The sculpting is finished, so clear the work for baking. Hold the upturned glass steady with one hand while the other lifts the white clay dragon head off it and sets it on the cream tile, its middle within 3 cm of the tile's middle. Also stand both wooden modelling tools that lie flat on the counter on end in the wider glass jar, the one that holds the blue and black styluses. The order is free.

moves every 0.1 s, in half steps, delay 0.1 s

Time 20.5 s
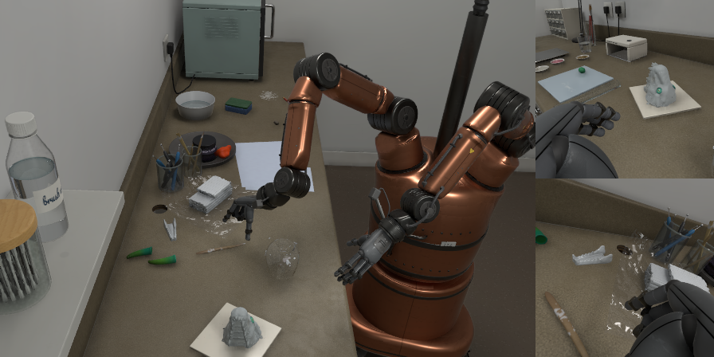C534 R488725525469591474433499574057t513490603i513584605m505536563r492534556e536633574 L552709481433571523532500595081t512519599i518403600m503402601r489402598e640631530

R500504500503500499500t500515493i499489490
R499510497504500495500t500514488i500492488
R498516495505500494500t500510488i501493489
R496518494505500494500t501511492i501490494
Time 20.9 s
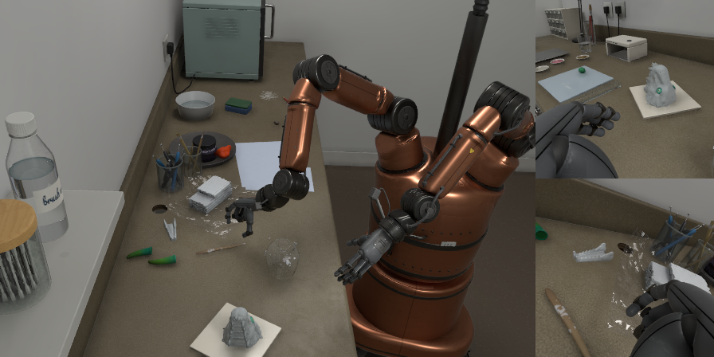C534 R488726525471593476433498574035t513507596i512572596m505536562r492534555e536634573 L552709481433571523532500595081t512519599i518403600m503402601r489402598e640631530

R496520494506500492500t501510497i501490497
R496520494508500493500t501510499i501489499
R494518495508500493500t501508500i501495500
R495520496506500492500
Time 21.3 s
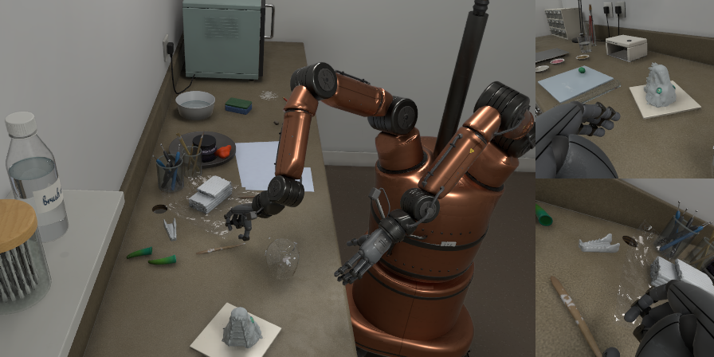C534 R487731523476595480433498574017t514518591i514559591m505536562r492534555e534638571 L552709481433571523532500595081t512519599i518403600m503402601r489402598e640631530

R495520496505502494500t500501499i501496498r500500499
R496520494507502494500t500497500i500498500r500501500
R496520494507500494500t500501500r500500501
R497520497505500494500t501506498i501494498m500500499r500500499
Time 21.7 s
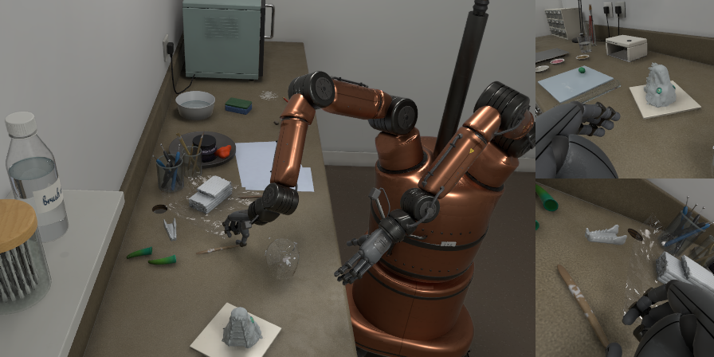C534 R486735522481597485433498574014t514520591i515556591m505536562r492534555e533643568 L552709481433571523532500595081t512519599i518403600m503402601r489402598e640631530

R499518497t500502500i500500501m500501500r500499500
R499516497501500498500i500501501
R500516500m500500501r500500501
R499512502t500499500
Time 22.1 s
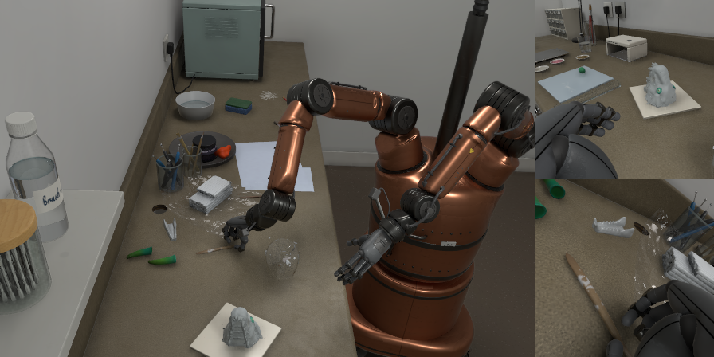C534 R486740522484598487433499574011t514522591i515556592m505537562r492533555e532648566 L552709481433571523532500595081t512519599i518403600m503402601r489402598e640631530

R499506502
R499506502
Rt500500501
hold
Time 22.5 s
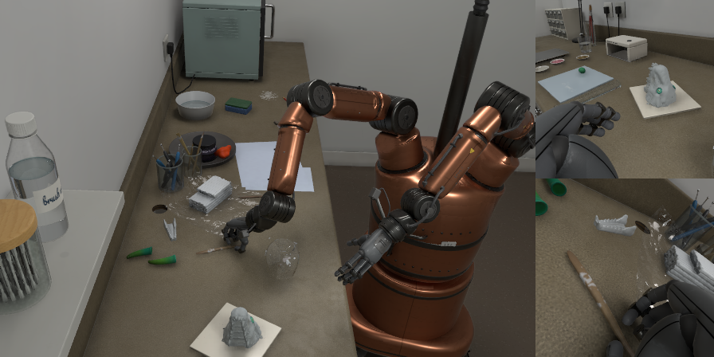C534 R486740522484598487433499574011t514523590i514556591m505536563r492534556e532648566 L552709481433571523532500595081t512519599i518403600m503402601r489402598e640631530

Ri499501500
hold
R499504502
R499502502t500504501i500496500
hold
Rt500504500i500495500
Rt500503500i501495500
Ri501495500
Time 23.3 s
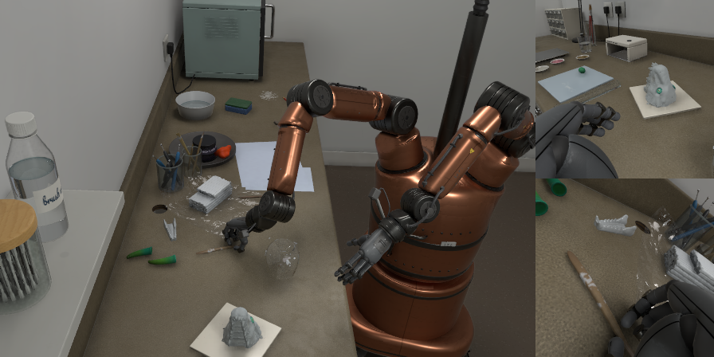C534 R486740522484598487433499574005t515526590i515551592m505536562r492534556e532648566 L552709481433571523532500595081t512519599i518403600m503402601r489402598e640631530

Ri501495500
Rt500496500i501495500
Ri500495500
Ri500495500
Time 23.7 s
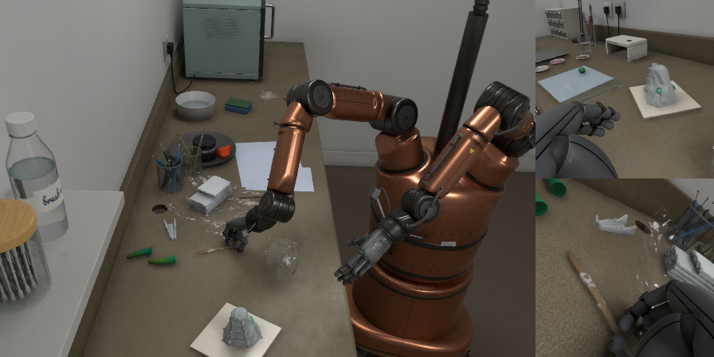C534 R485740522484598487433499574002t515527590i516546592m505536562r492534556e532648566 L552709481433571523532500595081t512519599i518403600m503402601r489402598e640631530

R502500501t500501500i500499499m500500499r500500499
Rt500504500i500500499m500500498r500500498
Ri500500499m500500497r500500497
R500500500
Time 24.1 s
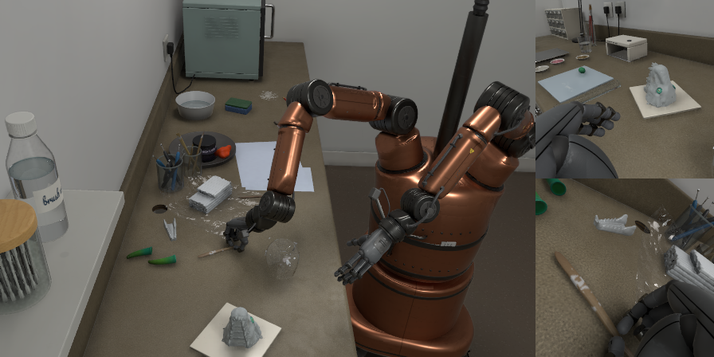C534 R486740522484598487433499574000t515527590i516544591m505536561r492534554e532648566 L552709481433571523532500595081t512519599i518403600m503402601r489402598e640631530

Rt500502500i500498500m500500497r500500498
Rr500500498
Rt500502500r500501498
R500498500
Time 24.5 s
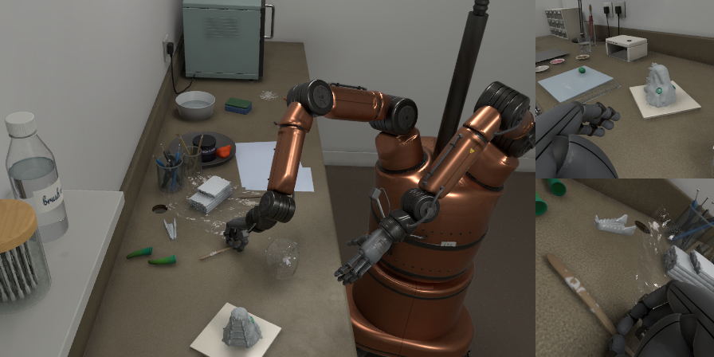C534 R486740522484598487433499574000t515528590i516543591m505536558r492534551e532648566 L552709481433571523532500595081t512519599i518403600m503402601r489402598e640631530

R500496500
R500492500t500503499i500497499
R500488500
R500482500
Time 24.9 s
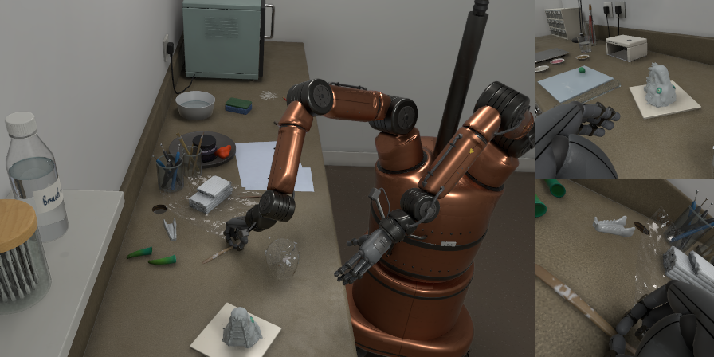C534 R486739522484598487433498574000t515528590i516543591m505536558r492535551e532648566 L552709481433571523532500595081t512519599i518403600m503402601r489402598e640631530

R502476501
R502470501
R500466500
R500470500
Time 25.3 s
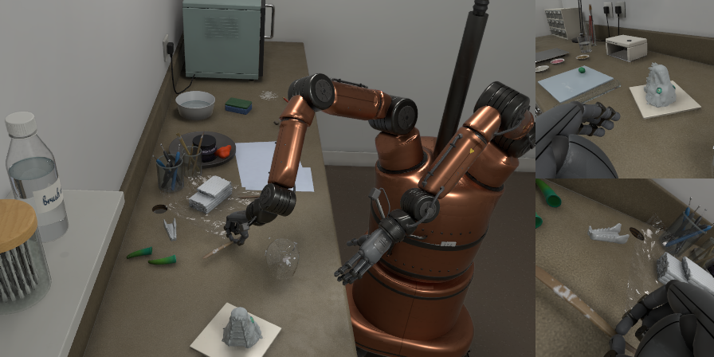C534 R486733522484598487433498574000t515528590i516543592m505536558r492535551e533644568 L552709481433571523532500595081t512519599i518403600m503402601r489402598e640631530

R500480500
R500490500
hold
hold
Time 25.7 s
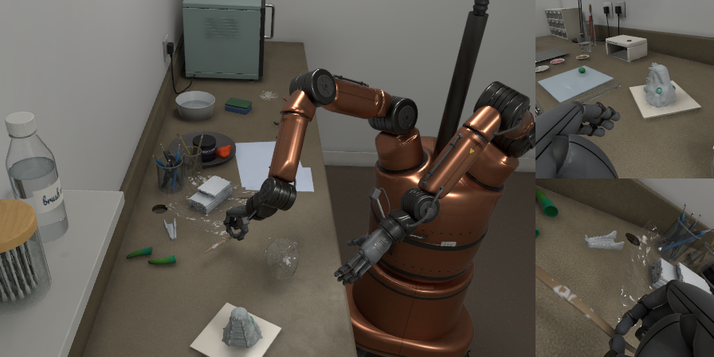C534 R486730522484598487433498574000t515528590i516543592m505536558r492535551e534642568 L552709481433571523532500595081t512519599i518403600m503402601r489402598e640631530

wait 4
R499498502
R498496504503498499500
R497488507505496498500
R492478512507494499500
R486464522512492497500
R479452532518488495500
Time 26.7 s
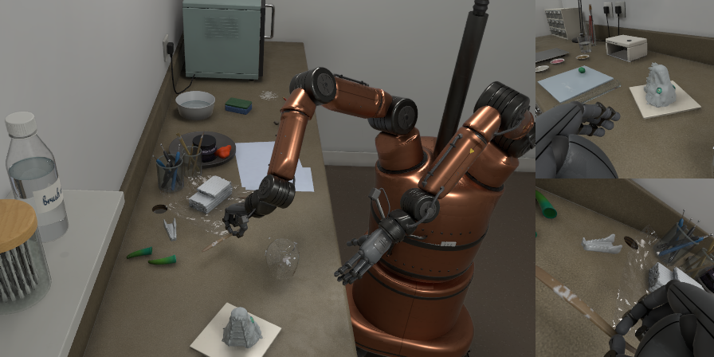C534 R484727524485598491431496572000t515528590i516543592m505536558r492535551e534640570 L552709481433571523532500595081t512519599i518403600m503402601r489402598e640631530

R474440543520482494500
R468432551522478495500
R462430560522476495500
R460430565524476495500
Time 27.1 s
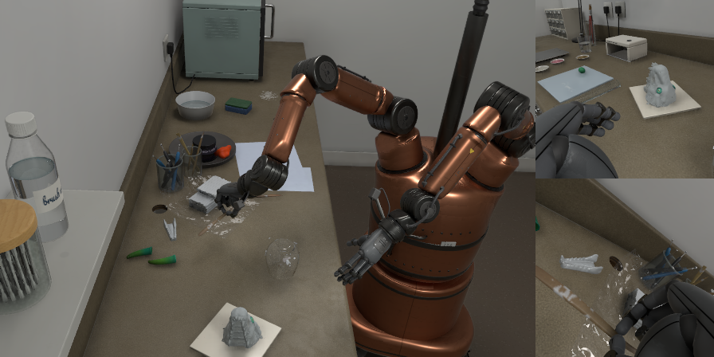C534 R478714534489599505421489561000t515528590i516543592m505536558r492535551e536632577 L552709481433571523532500595081t512519599i518403600m503402601r489402598e640631530

R456432568526474496500
R453434569526474496500
R451438570527476494500
R451444570528478495500
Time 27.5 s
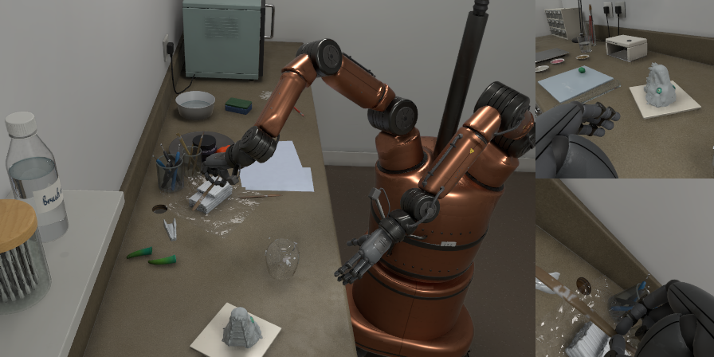C534 R470702547490598519412482544000t515528590i516543592m505536558r492535551e538626584 L552709481433571523532500595081t512519599i518403600m503402601r489402598e640631530

R452450568528478495500
R453454564528478495500
R451456564528478495500
R453464560529480493500
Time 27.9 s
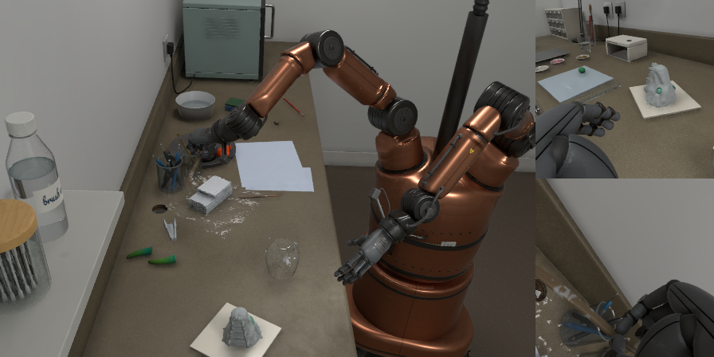C534 R459690562489592537406478525000t515528590i516543592m505536558r492535551e539622590 L552709481433571523532500595081t512519599i518403600m503402601r489402598e640631530

R454468558531480494500
R455472556531480494500
R455474556534482493500
R456478553534484493500
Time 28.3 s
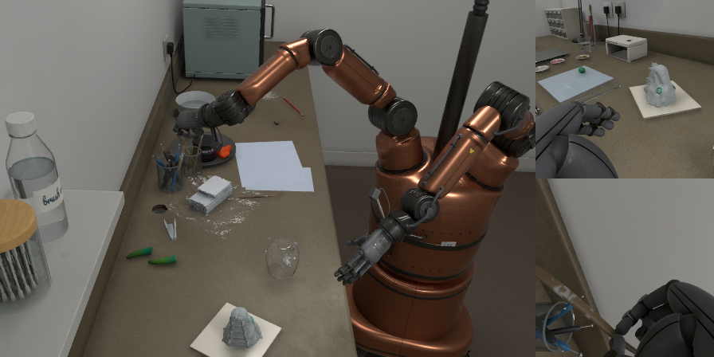C534 R447682577485581557402480503000t515528590i516543592m505536558r492535551e538623593 L552709481433571523532500595081t512519599i518403600m503402601r489402598e640631530

R457486551532484493500
R458488549532486493500
R462492544532486493500e481524509
R465496539532486493500
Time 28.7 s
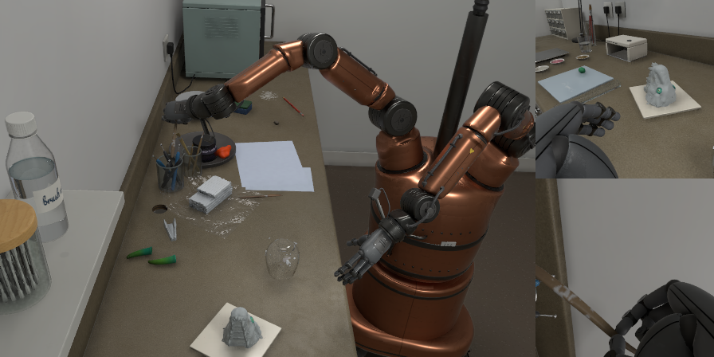C534 R439679587482568571402485490000t515528590i516543592m505536558r492535551e535626594 L552709481433571523532500595081t512519599i518403600m503402601r489402598e640631530

R470498532534488493500i501497498m500501499
R475502526535488492500t501503500
R484516517527490493500
R490532513518494495500
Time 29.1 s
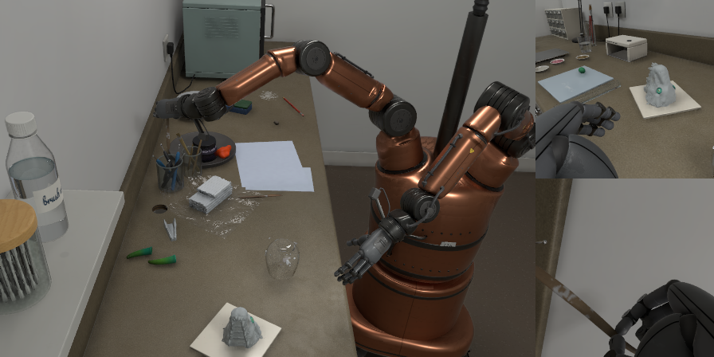C534 R431679595478547585403497477000t515528591i516543591m505537557r492535551e531632594 L552709481433571523532500595081t512519599i518403600m503402601r489402598e640631530

R496548505510498498500
R499558502
R500552500
R502536501
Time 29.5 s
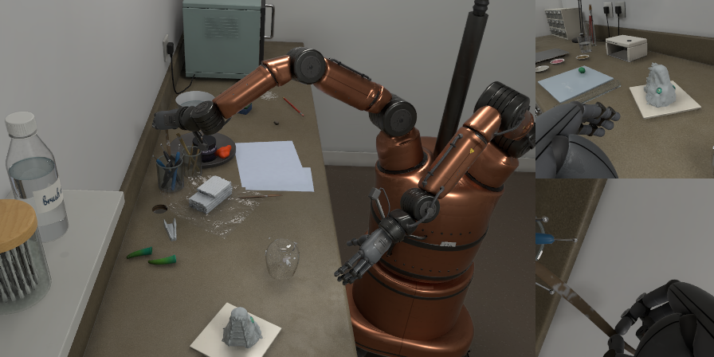C534 R430688596477542588403500475000t515528591i517542591m505537557r492535551e529636593 L552709481433571523532500595081t512519599i518403600m503402601r489402598e640631530

R502518501
hold
R500500500
hold
hold
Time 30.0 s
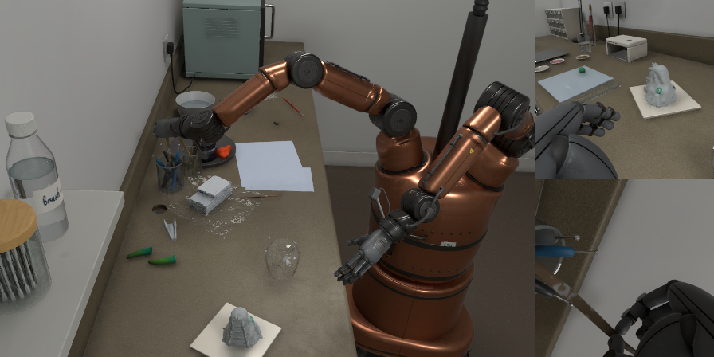C534 R430693596477542588403500475000t515528591i517542591m505537557r492535551e528638592 L552709481433571523532500595081t512519599i518403600m503402601r489402598e640631530

R501502498501500498500
R500506496504502495500
R499512493507506494500
R499518493510508493500
R499522493508506493500
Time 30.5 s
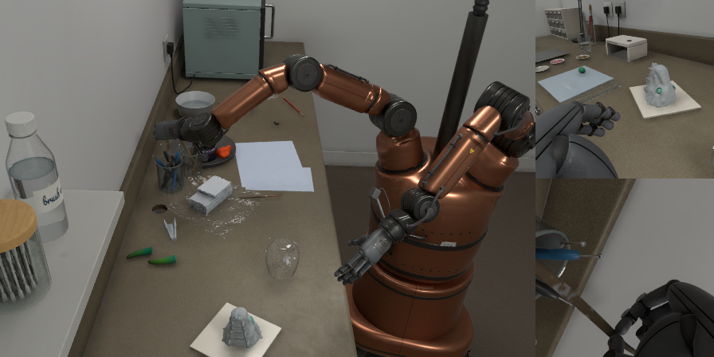C534 R430694595480540589403503477000t515528591i517542591m505537557r492535551e527641590 L552709481433571523532500595081t512519599i518403600m503402601r489402598e640631530

R500524496505504494500
R501526498
R500526500
R500524500498500499500
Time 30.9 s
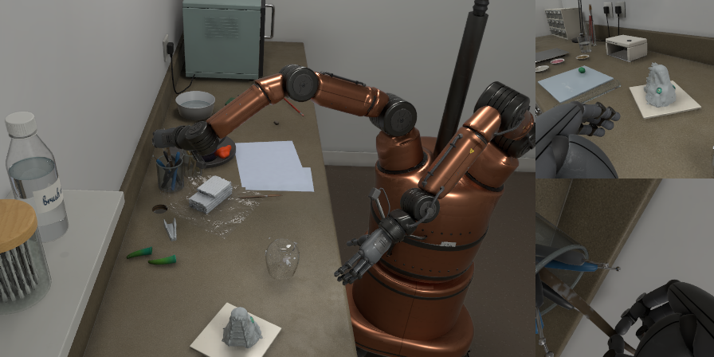C534 R430700594485537592402508480000t515528591i517542591m505537557r492535551e524647588 L552709481433571523532500595081t512519599i518403600m503402601r489402598e640631530

R502524501496500498500
R502524501495500498500
R500524500495500498500t501504498i500498499
R500524500495500498500
